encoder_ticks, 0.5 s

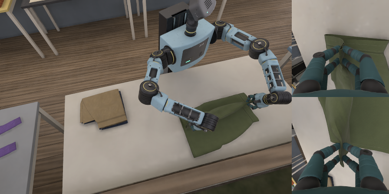R joints 110 49 -112 87 123 -99 53, 442 -250 133, -40 14 -91, 86 -29 -42, 1, tips 18 -5 131, 19 12 131, -19 11 131, -19 -5 131. L joints 99 10 -114 46 -62 105 13, 524 154 90, -41 15 -90, 85 -29 -44, 1, tips 19 11 130, 19 -5 132, -19 -6 132, -19 11 131. Torso joints 615. Base. Camera 658 -642 1041, -47 24 -85, 53 85 -6
3298,2611,770,3037,3447,925,2656,1,18,-5,131,19,12,131,-19,11,131,-19,-5,131,3170,2167,747,2576,1339,3244,2200,1,19,11,130,19,-5,132,-19,-6,132,-19,11,131,615,0,0,2048

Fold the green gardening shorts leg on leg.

3255,2573,765,2954,3425,941,2606,0,18,23,112,19,-28,101,-19,-30,100,-19,34,99,3140,2124,745,2487,1326,3229,2159,0,19,-15,114,19,34,98,-19,33,99,-19,-29,101,615,0,0,2048
